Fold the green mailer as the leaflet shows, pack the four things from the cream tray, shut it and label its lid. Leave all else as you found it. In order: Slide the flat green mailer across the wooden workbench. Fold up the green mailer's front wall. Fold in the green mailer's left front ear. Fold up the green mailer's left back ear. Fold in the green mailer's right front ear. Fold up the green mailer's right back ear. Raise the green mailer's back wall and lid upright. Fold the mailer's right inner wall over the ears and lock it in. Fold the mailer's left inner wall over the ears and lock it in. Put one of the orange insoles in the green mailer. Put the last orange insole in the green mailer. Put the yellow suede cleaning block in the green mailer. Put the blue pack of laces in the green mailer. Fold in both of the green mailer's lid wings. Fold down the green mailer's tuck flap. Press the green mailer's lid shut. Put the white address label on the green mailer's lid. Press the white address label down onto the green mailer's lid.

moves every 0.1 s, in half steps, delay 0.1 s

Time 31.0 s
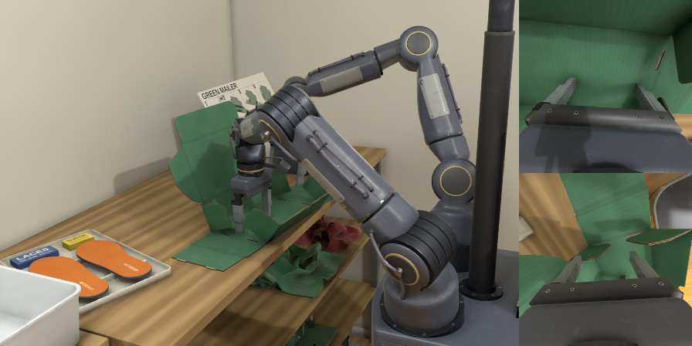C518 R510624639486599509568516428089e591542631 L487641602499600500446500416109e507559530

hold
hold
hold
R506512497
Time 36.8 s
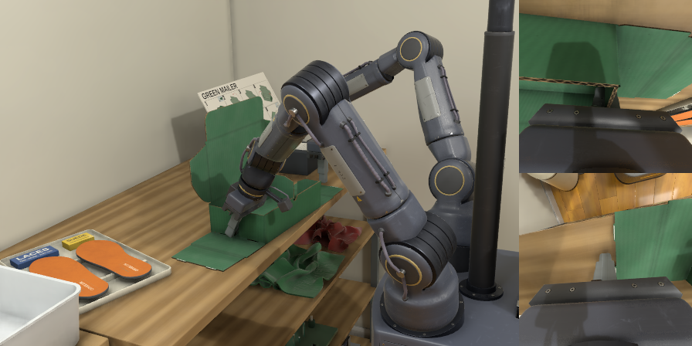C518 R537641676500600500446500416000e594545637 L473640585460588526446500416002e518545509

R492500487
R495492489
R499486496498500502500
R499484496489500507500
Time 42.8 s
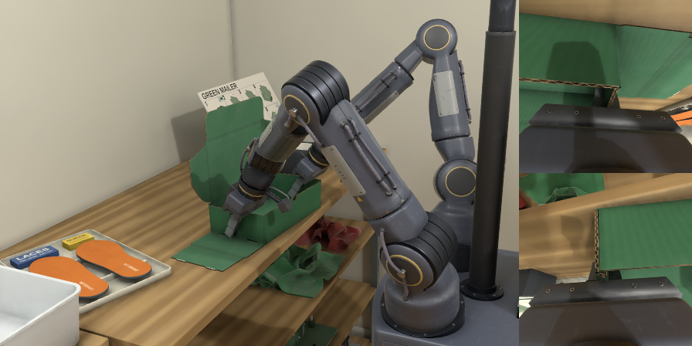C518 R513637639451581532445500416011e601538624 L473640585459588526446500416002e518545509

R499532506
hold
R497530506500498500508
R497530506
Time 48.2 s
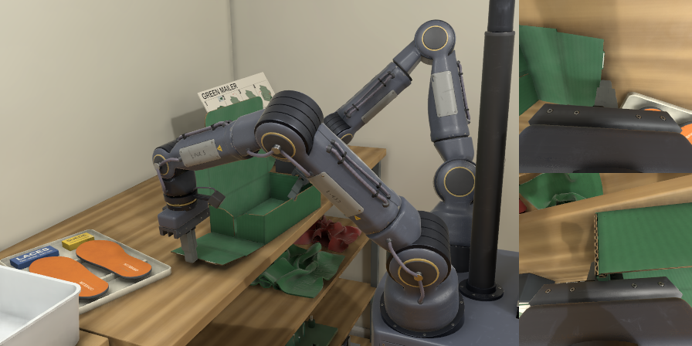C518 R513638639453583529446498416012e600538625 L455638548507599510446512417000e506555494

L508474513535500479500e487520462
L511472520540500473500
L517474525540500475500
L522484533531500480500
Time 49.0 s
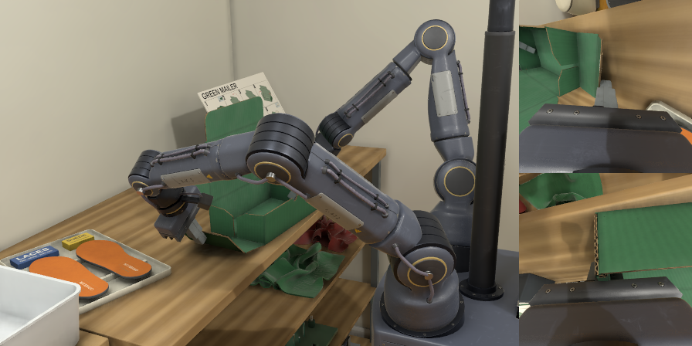C518 R513638639453583529446498416012e600538625 L460631556531582548456557431000e502562484

L515542522
L517540523
L519532523
L519518525490502503500
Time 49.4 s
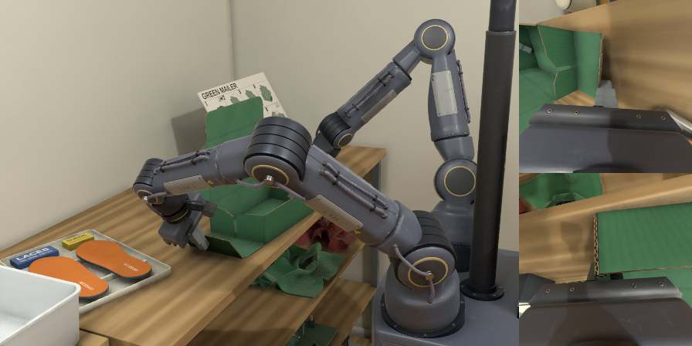C518 R513638639453583529446498416013e600538625 L461635558530582549456558431000e501563484

L522504529483500508500
L524488534482498516500
L525476536487494522517
L527464538489492533500
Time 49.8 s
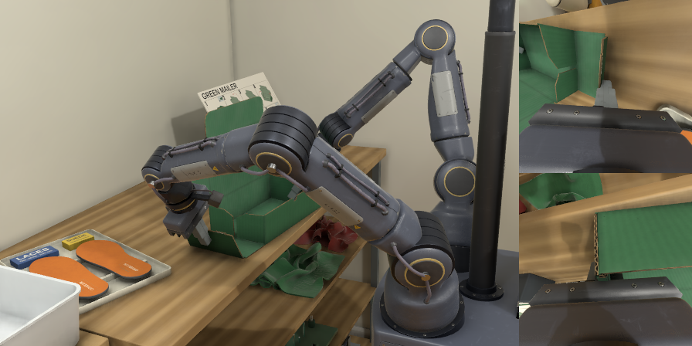C518 R513638639453583529446498416012e600538625 L462633561524588541453548426000e505558488

L520454529490488541535
L520454529492488545500
L517462525492492541500
L510476515496496526500
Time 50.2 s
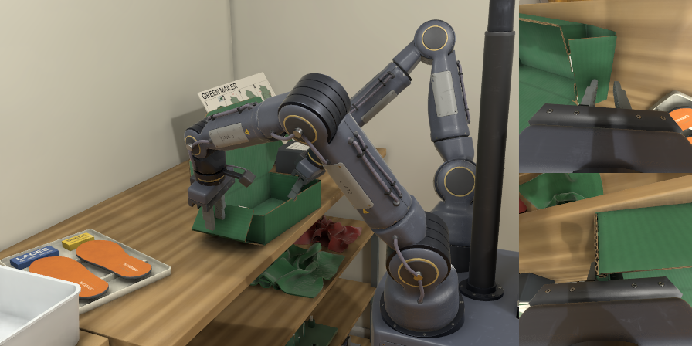C518 R513638639453583529446499416012e600538625 L467624568494593535448528419035e518546490

L503492506499498510500
hold
hold
L508490513496498518518
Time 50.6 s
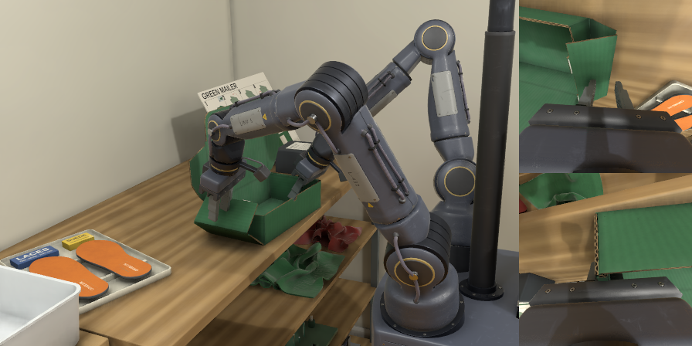C518 R513638639453583529446499416012e600538625 L469621570483593533447520418035e523543491

L519480527493496537527
L527480538498496546500
L527490538503498541500
L527502540502500527500
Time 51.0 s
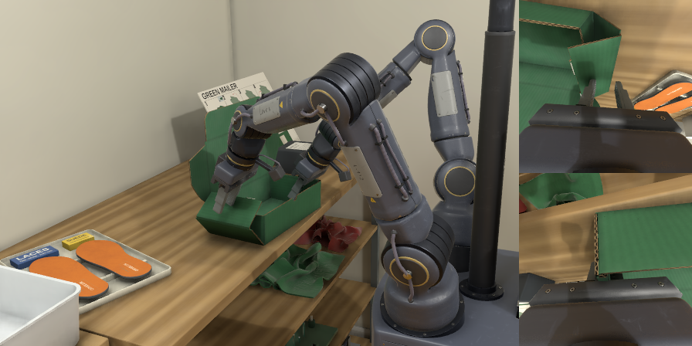C518 R513638639453583529446499416012e600538625 L472618575462587530446506416037e529540493

L523516537501500510504
L518530531
L513538520500500500474
L509544511
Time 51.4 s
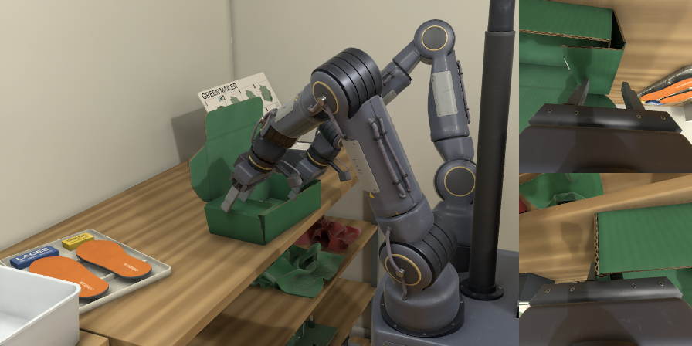C518 R513638639453583529446499416012e600538625 L477620582451582531446500416060e529539498

L503548505498502498476e477510517
L497550494
L493546489500500498490
L493538491498500500490
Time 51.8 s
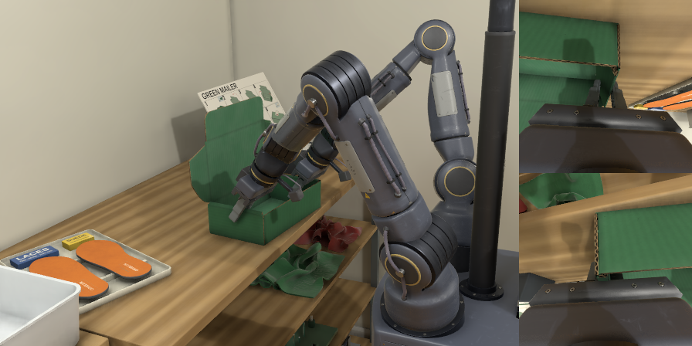C518 R513638639453583529446499416012e600538625 L478630583452582532446500416019e526541502

L493532495
L494522499498500498497
hold
hold
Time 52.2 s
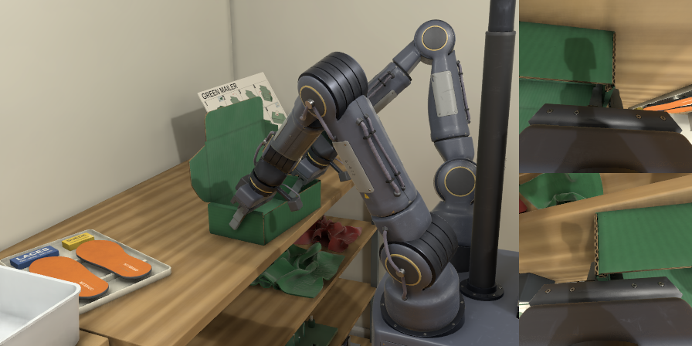C518 R513638639453583529446499416012e600538625 L477634582451581532445500416009e525541503

hold
L494520499
L494526501498498498496
L494530501498498498497
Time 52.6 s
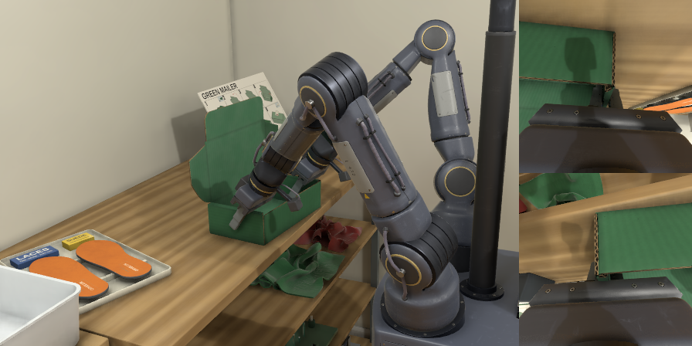C518 R513638639453583529446499416012e600538625 L477634583451581532445500416009e524541503

L494536501
L494540501
L494544501
L494544501
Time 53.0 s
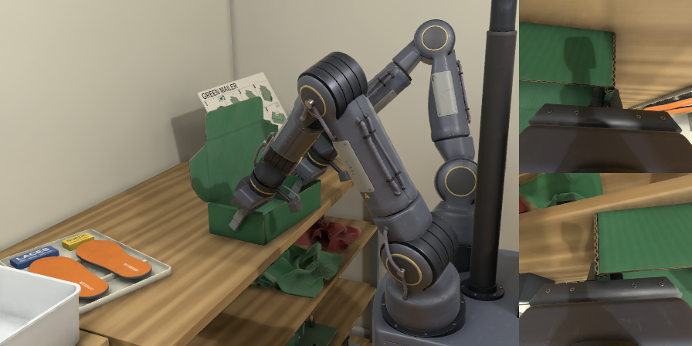C518 R513638639453583529446499416012e599538625 L477634583451581532446500416008e524541504

L496536501498500498503
L496536501499498496497
L494528501500498500497
L492526501
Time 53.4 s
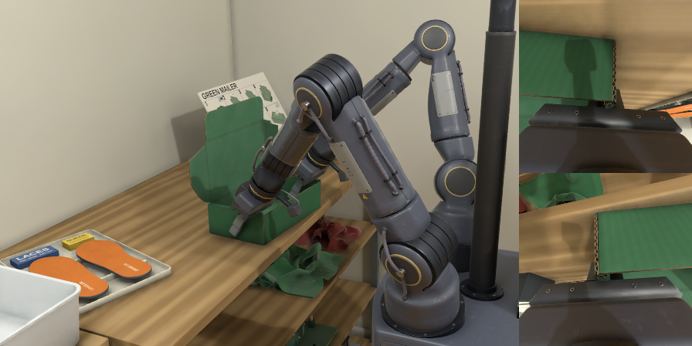C518 R513638639453583529446499416012e599538625 L477638583453582531445500416012e523542505

hold
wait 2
L492526503503498505497
hold
hold
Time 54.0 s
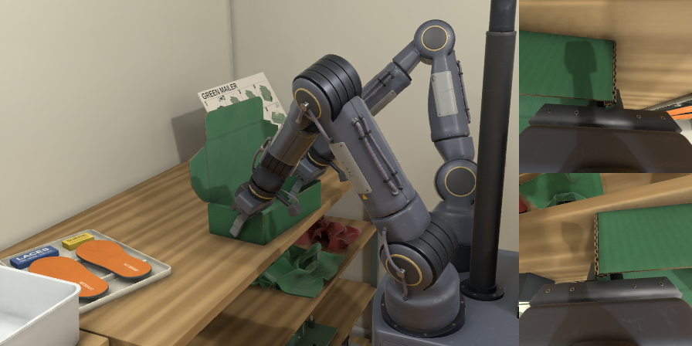C518 R513638639453583529446499416012e599538625 L477638582454583531445501416010e522542505

hold
hold
hold
L492526503503500505503
L493526505
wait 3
L492524503501498508500
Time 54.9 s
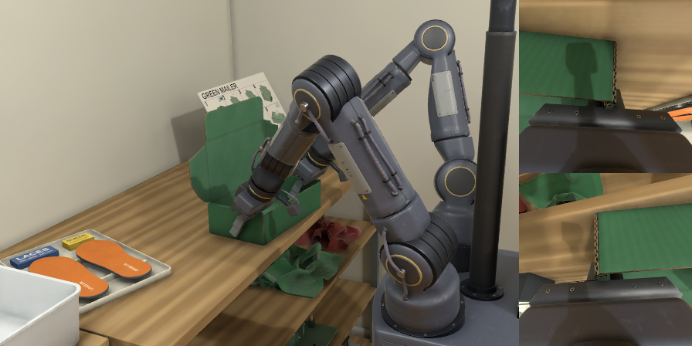C518 R513638639453583529446499416012e599538625 L477638583455584531445501416013e522543505

hold
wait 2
R495506503 L492518503
R496502501 L494512503
R496500501 L494506503
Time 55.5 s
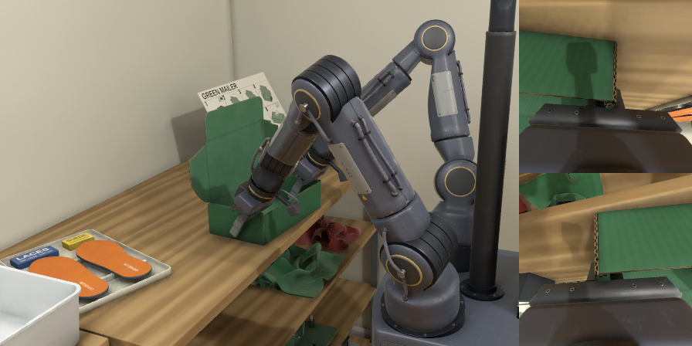C518 R513638638453584529446499416012e600538625 L477638583456584531445502416013e522543505

R494500501 L494500503
R484502500505504505500 L479500505503500508500
R474502498505508505500 L463504507503504506500
R468502498504508503500 L455506508501506504500
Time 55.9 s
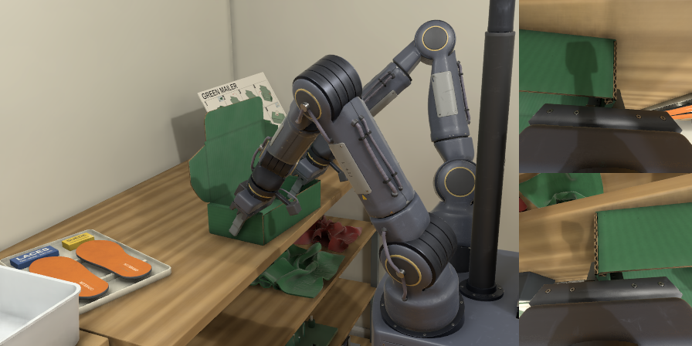C518 R512638639453583530445499416013e599539625 L476637583454583531444501417013e522543505

R468502498504508503513 L457506506501504504513
R478500497 L469504506501502504500
R490500499 L485502504
R496500499
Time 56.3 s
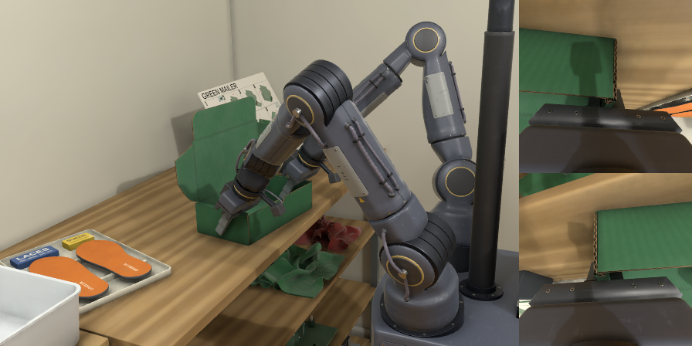C518 R507637638454583533442500419014e594539625 L468637584455583534441501419013e519545504

hold
hold
R498498502 L496500499
R498488500e497488504 L498490500e497488504
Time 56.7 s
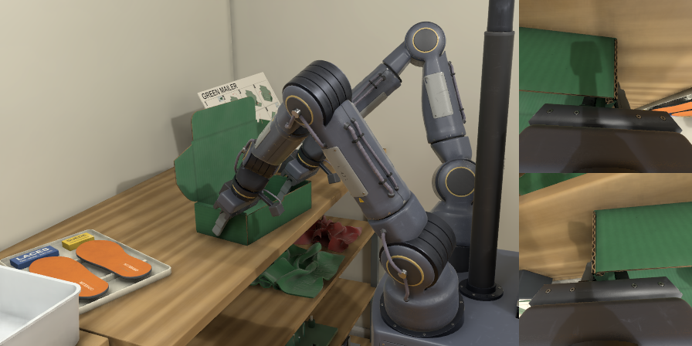C518 R507637638454582533442500419025e594539624 L468637584455582534441501419026e519545505

R500472500e497472504 L498476500e497472504
R502458502e500460500 L500458498e500460502
R502448500e504458499 L502446498500500502497e503456496
R502448498e504458501 L500448498500500502509e502458498
